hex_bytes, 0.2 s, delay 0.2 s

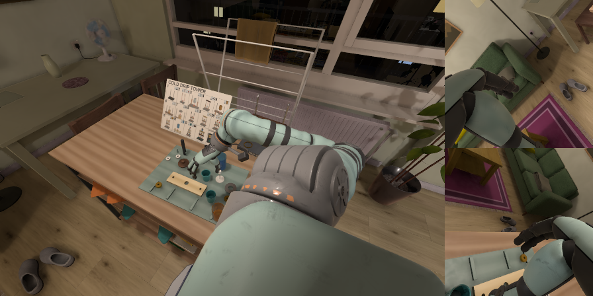R -51 481 353, 0 100 1, -97 0 -22, 61, tips 13 3 105, 20 77 106, 6 77 105. L -562 172 -151, 0 100 0, 89 0 -45, 81, tips 13 10 103, 18 -89 104, 3 -90 105. Base. Head -63 46. Camera 699, 0 72 70, 100 0 0

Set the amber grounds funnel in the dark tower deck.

8C77D590E8148006453C5800800800800800800800800800800800800800800800000800800800800800800800800800800800800800800
